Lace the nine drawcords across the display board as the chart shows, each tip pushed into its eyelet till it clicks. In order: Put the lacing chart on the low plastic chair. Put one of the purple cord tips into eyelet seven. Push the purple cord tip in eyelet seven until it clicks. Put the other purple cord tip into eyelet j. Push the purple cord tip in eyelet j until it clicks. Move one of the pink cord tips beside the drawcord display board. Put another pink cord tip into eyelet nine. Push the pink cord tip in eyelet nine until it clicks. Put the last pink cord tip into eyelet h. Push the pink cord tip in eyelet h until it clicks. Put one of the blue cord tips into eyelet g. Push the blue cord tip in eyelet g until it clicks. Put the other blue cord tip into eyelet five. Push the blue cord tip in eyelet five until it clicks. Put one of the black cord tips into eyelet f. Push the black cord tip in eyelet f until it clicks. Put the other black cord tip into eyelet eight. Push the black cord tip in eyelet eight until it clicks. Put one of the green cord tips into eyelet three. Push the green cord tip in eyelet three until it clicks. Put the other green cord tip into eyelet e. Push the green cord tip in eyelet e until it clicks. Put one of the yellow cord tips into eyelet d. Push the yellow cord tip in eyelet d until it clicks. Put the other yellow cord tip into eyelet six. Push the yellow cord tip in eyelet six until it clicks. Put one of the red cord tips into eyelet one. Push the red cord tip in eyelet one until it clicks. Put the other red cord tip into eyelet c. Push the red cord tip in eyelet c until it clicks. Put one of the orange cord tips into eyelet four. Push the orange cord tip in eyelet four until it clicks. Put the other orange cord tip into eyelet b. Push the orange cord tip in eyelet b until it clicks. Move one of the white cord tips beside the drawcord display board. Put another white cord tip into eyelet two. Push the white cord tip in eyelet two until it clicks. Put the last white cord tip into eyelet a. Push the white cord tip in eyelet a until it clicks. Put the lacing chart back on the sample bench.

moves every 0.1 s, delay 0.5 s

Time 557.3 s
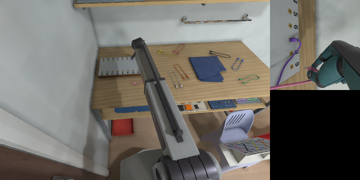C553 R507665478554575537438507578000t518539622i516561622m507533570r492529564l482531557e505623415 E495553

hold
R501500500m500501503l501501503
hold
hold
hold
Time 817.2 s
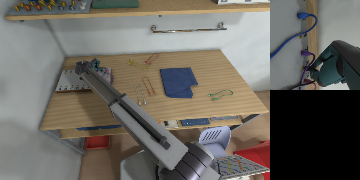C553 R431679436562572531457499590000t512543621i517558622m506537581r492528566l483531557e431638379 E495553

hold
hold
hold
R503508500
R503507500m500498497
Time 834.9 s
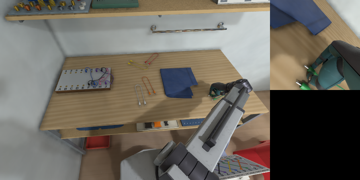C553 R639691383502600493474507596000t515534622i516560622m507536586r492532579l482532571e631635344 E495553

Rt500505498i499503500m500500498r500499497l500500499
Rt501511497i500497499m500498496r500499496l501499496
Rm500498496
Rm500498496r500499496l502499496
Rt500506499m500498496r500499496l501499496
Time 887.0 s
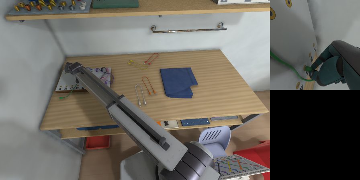C553 R379681431506572569400499509000t514542622i516559622m506536581r492528564l483531556e422639380 E495553

R502500502t501495499i499500500m500500506r499502510l500501511
Rt501489500i499505501m500500505r500501508l500500508
R502498501t500488500i499505501l500500506
R502493499t500491500i499505500m500500504r500501503
R501486493499501500500t500497500i500502500r500501503l500501502
R499481488496503500500i500500501l500501502
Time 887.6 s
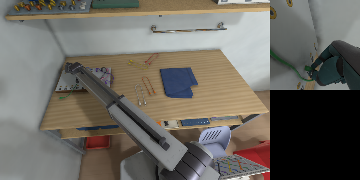C553 R380681431506572569400500509000t515541622i516560622m506536580r492529568l482531560e423639380 E495553

R499480485493507501500i500499500r500501503l500501505
R500484483490510502500t500501500
R500488483488511503500l500500502
R500492483487512503500l500500501
R500494484486512503500
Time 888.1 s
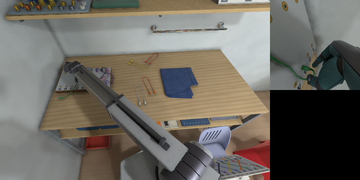C552 R380671432508574567401500511005t515530622i515565622m506536586r492531576l482532567e422629381 E495553

R500496485486512504500
R501497485487512505500
R501498486488512505500
R501499486488512506500
R501499486487512507500
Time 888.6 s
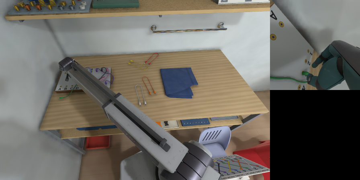C552 R380666422516587546405500532004t515531622i515564622m506536586r492531578l482532570e419619376 E495553

R502499486488512507500
R502500487489513507500
R502500486489513508500
R502500486489512509500
R503500486489512509500
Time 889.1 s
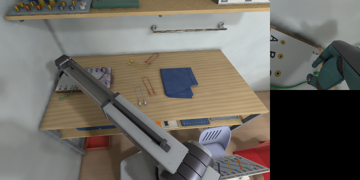C552 R380666412513597520415501553004t515531622i515564622m506536586r492531578l482532570e418615374 E495553

R503500486490512509500
R503500486491512510500
R503500485491512511500
R503500485492512511500
R503501485492512511500
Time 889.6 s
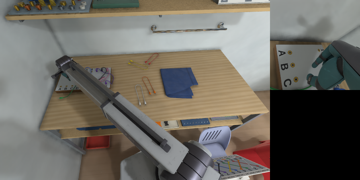C552 R381666403500600498431502572004t515531622i515564622m506536586r492531578l482532570e422614370 E495553

R503502485492512512500
R503502485493513512500
R502503485494513512500
R502505484495512512500
R502507484495512513500
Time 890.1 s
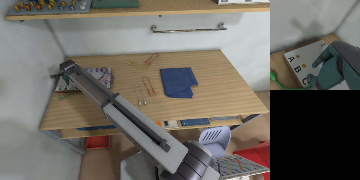C552 R381666394478596485449502586004t515531622i515564622m506536586r492531578l482532570e429617363 E495553

R501509484496512513500
R498513486497510510500
R496518489498507508500
R496519493499505505500
R496516497
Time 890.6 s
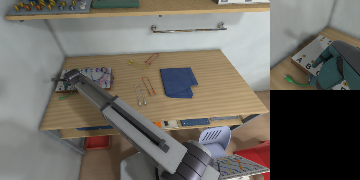C552 R381668385452586483470503596004t515531622i515564622m506536586r492531578l482532570e436624352 E495553

R497510500
hold
hold
hold
R495503500
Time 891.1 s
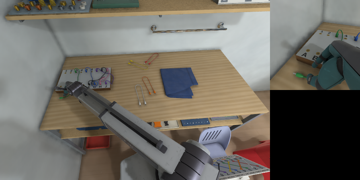C552 R378677380440579487482503598004t515531622i515564622m506536586r492531578l482532570e436634344 E495553

R489507499499500500500
R484511498
R483513497
R485514497
R489513498
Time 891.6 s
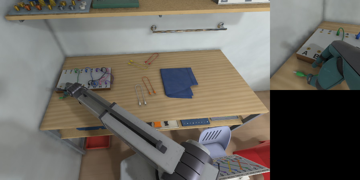C552 R377678380440579487482503598004t515531622i515564622m506536586r492531578l482532570e435635345 E495553

R494509500
R498505500
hold
R501500501
hold
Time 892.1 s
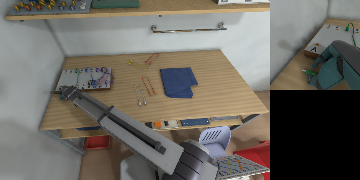C552 R369685378440579486482503598004t515531622i515564622m506536586r492531578l482532570e427641344 E495553

R501500501
hold
hold
R501500501
R501501501
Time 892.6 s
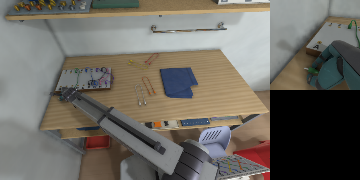C552 R368687378440579486482503598004t515531622i515564622m506536586r492531578l482532570e426643344 E495553

hold
hold
R500501501
Rt499501500i499503500
Rt499504500i500500501
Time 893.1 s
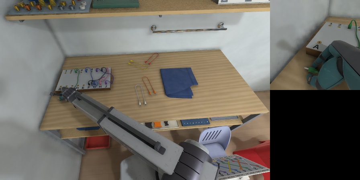C552 R368687378440579486482503598004t515531622i515564622m506536586r492531578l482532570e426643344 E495553

hold
Rt499505500
Rt499505500i500498500
Ri501496499
Rt499505500i501495499
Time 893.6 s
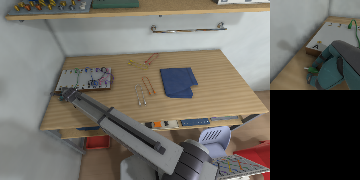C553 R367691374440579486482504598004t516532622i515565622m506536586r492531578l482532570e426648340 E495553

Rt498505500
Rt498503500i499503501
Rt499505498r500500499
Rt499509496i500498500m500499496r500499496l501499497
Rt499510496i501494499m500498496
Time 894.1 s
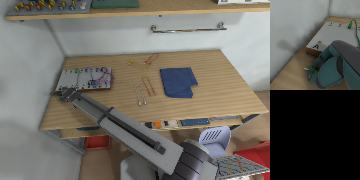C553 R367691374440579486482504598000t517536623i516561622m506536586r492531578l482532570e426647340 E495553

Rm500498496r500499496l502499496
Rt499508498m500498496r500499496l502499496
Ri501494499m500498496r500499496
Rm500498496r500499496l501499496
Rt499508497i501493499m501499496r500499496
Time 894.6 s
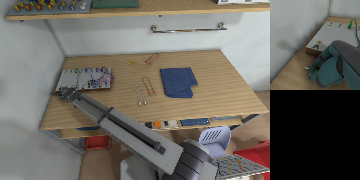C553 R367692374440579486482503598000t517540621i516563622m506535584r492531576l482531568e426648340 E495553

hold
R501500501t499509497m501499496r500499496l501501498
R501499501
Rt499507498i500495499m500499496r500500496l500501499
R500498501t499506498i500497499m500499496
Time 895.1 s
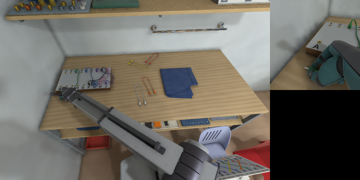C553 R367692374440579486482503598000t517541622i516563622m507534581r492529570l484530562e426648340 E495553

R500497501i500496499r499501499l500500502
R501495501m500499499r499501501l500500503
R501492501500501501500
R501488501
R501486503501504502500
R501486506503507503500
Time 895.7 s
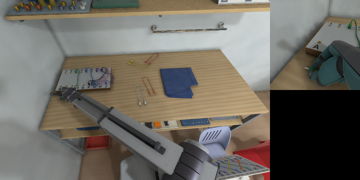C552 R368687378440579486482503598000t516540622i516563622m507534578r492529567l483531560e426642344 E495553

R501488508505510503500
R501489510506512504500
R500491510507513505500
R500493510507514504500t500507497i501495499l501501502
R500496510507513503500t500508497i501494499m500500499l501501501
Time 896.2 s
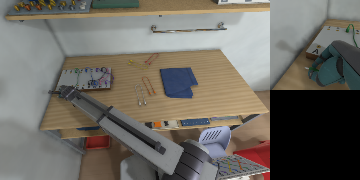C552 R368681379438578490487502599000t516541622i516563622m507534578r492530570l483531562e426639342 E495553

R500498509507512503500i501493499m500500498r500500498l501500500
R500500508506510503500t500509497i501492498m500499497r500500496l501500499
R500501507505508502500m500499497l501500498
R500502505503505501500t500506498i501495499l501500499
R501504503501503501500m500500499r500500499l501500501
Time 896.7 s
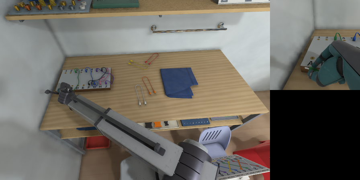C552 R368676385433573514510490599000t516541622i516563622m507534578r492530570l483531562e422640337 E495553

Rm500500501r500500501l500500503
R501501501
Ri500495499m500500502l500500503
hold
R501500501
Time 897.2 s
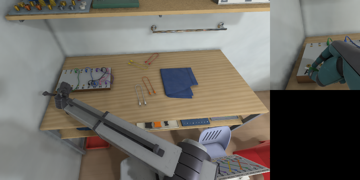C552 R367676389434568530525482595000t516541622i516563622m506533576r492530568l483531560e418644335 E495553

R501503501501500500500
R501507502501501499500
R501508502
R502507502
R502506502
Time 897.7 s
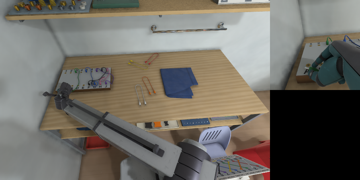C552 R367677389434568531525482595000t516541622i516564622m506534577r492530570l482531562e418644335 E495553

R501506502t499505498r499500500l501501502
R501505502
Rt497504499i501495499m500500502
hold
Rt497504499
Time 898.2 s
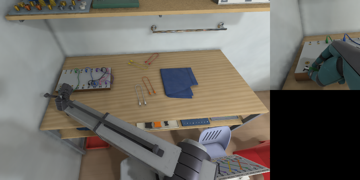C552 R368680389434568532526480595000t517541622i516564622m506534577r492530570l482531562e417647335 E495553

Rt498506498i500494499r501500500
R500501501t500511496i501489498m500500499r500500498l501500500
R500500501t500513494i501487497m500499497r500499496l501500498
R500498501i502486497m501499496l501500496
R501496501m501499496r500499496
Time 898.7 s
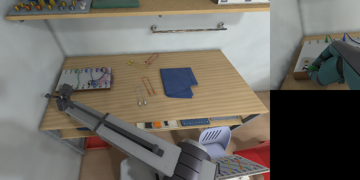C553 R367685386434568532526480595000t516541623i516564622m506534578r491530571l482531563e417653331 E495553

R501491501t501511496i502489498m501499496r500500496l501500497
R501485502t500508497i500494499m500499496r500500496
R502478504499499498500t500507497i500496499m500500499r500500498l501500501
R504472507498497495500t501508497m500500501r499500500
R507468511497496492500m500500503r500500501l501500503
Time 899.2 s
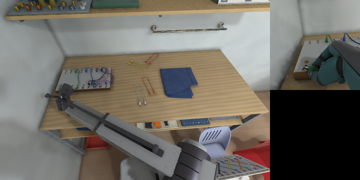C553 R367685386434568532526480595000t516540622i516562622m507533575r492529568l483531560e417652331 E495553

R508468514496495489500t501507498i501494499r500500501l501500503
R509471516496494487500
R509474517496494486500
R509476516497494486500
R510478516497493486500
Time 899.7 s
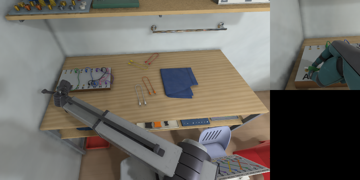C552 R369670391437572529522481596000t515541622i516564622m507533573r492529566l483531559e419634338 E495553

R511480516498493486500
R513481515498493486500
R515484514498494485500
R516487513499494485500
R518489513500493486500
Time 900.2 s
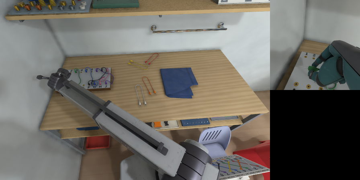C552 R375654400457589516505485599000t516541622i516563622m507533574r492529568l483531560e419615350 E495553

R519491512500493485500
R521494510500493485500
R523496509501493485500m500500502r499500500l500500502
R526499508502493485500
R527502507502493485500
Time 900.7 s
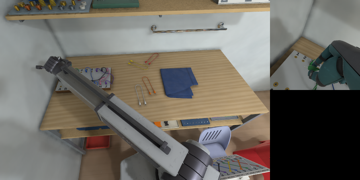C552 R382647406479597510491487599000t516541622i516563622m507533574r492529568l483531560e420603359 E495553

R528504506502493486500i501494499
R529505505503492486500
R527507503504492485500
R524508502504492485500
R519508500504492485500
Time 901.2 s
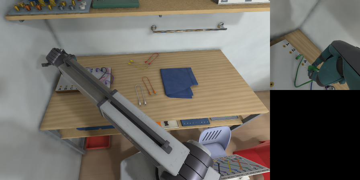C552 R396645411506599511474491596000t516541622i516563622m507533575r492529569l482530561e424599364 E495553

R515509497505493486500
R508511494506492486500
R501513491506492486500
R490515486506492486500
R480519481506492486500
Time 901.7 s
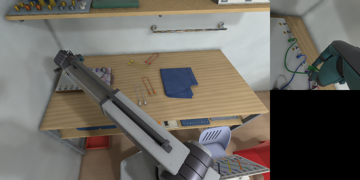C552 R412649413533592522456495590000t516540623i516563622m507533575r492529569l482530561e430604362 E495553

R477526481506492488500
R479532484506493490500
R487532490504496494500
R495529495501498498500t502508497
R499521499500499500500t502509497i500493499m500500501r500500498l501501500
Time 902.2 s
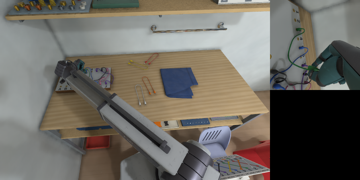C552 R411655408550579537443498582000t516540623i516563622m507533575r492529569l482530561e423615352 E495553

R500513500t502508497i500495499
R501506501500500500500
Rt500508497l501500501
Rm500500502r500500499
hold
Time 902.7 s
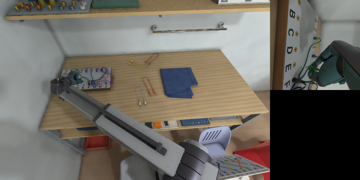C552 R403671402556569547436500577000t516540623i516563622m507533575r492529569l482530561e416631345 E495553

hold
R501501501498500499500
R502502501495500497500
R502503501
R501504501
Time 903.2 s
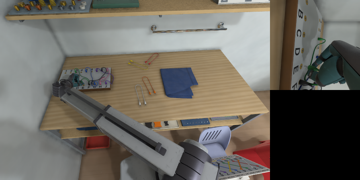C552 R403673402556568547436500577000t517540623i516563622m507533575r492529568l483531561e416632345 E495553

R501504501
R501503501
R501502501
R501502501
R501502501
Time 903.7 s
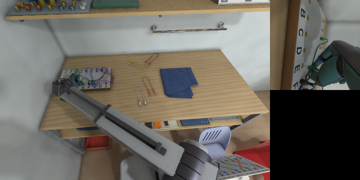C552 R404674402558569544436505576000t517540623i516563622m507533575r492529569l483531561e416632346 E495553

hold
hold
R501501501
R501502501t500510496i501492498m499500500r500500498
R501502500t501512495i502490498m500500498r500500497l501500499
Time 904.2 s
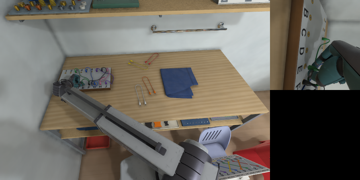C552 R404676402558569544436505577000t517541622i516563622m507533575r492529569l483531561e416633346 E495553

R501503500t501514494i502487497m500500497r500500496l501500498
Rt502515494i503484496m501499497l501500497
R501503501t502517493i503482495m500499497r500500496
R501503501t503519491i503480494
R501503501t503520490i503478493
R501502500m500500498l501500500
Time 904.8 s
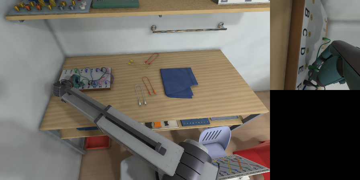C552 R404677402558569544436505577000t516542622i516564622m506533574r492529568l483531560e416634346 E495553

hold
hold
R501500501t504522489i505475492
Rt503518492i503480494
R501500500t501506498i501493499m500500499r500500499l501500500
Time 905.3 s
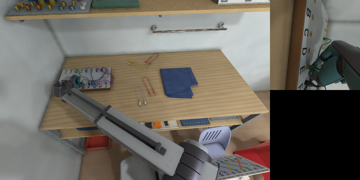C553 R403682398557569545435504576000t516543622i516563622m507533572r492529564l483531557e415639343 E495553

Rt499500500i500501500m500500501r500500501l500500501
Rt500499500m500500501r499500500l500500501
R501500501i500501500m500499500r499500500l500500501
Rt500499499m500500499r500500499l500500499
Rt500498499i500502500l501500500
Ri500502500
Ri500503500
Rt500498500i500501500m500500503r500500502l500500502
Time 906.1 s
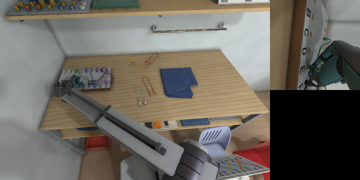C552 R404677401558569544436505577000t515541622i515565623m507533572r492529565l483531557e416635346 E495553

R501499501t500494501r499501507
R500497501500500502500t500493501m500500508r499501505l500501506
R499495501500500504500i500499500m500500509l500500508
R499494502500500504500i500498500m500502510r499502507l500501509
R500494502501500504500r500501507l500501507
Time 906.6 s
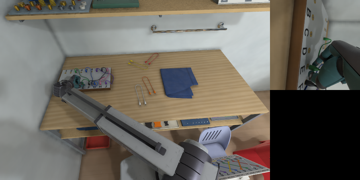C552 R404677401558569544436505577000t515538621i515568623m507533571r493529565l483530557e416634346 E495553

Rt500499500i500498500m499503505l500502505
Ri500498500l500501502
Rm500501502r500500501l500501502
Rt500504500i500497500
Rt500506500i501495499
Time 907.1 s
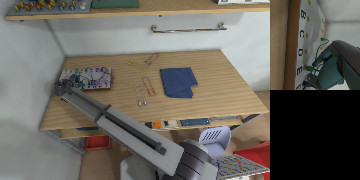C552 R403675402553572545436500577003t515532622i515566623m507535584r491531576l482531568e417632346 E495553

hold
Rt500505500i501496500
Rt500505500i499503501
Ri499508501
Rt500505500
Rt500502499i500498500
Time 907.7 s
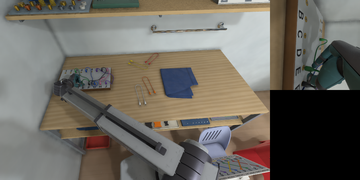C552 R403675402553572545436500576000t515535622i516561622m507536586r492531578l482532570e417632346 E495553

Rt501511495i502485497m500499498r500500498l501500499
Rt500503499i500498500m499500500r499500500l500500501
Rt500501500i500499500
Rt501511496i502491498m500499499r500500498l501500500
Rt502520490i503478493m501498496r501499496l501499496
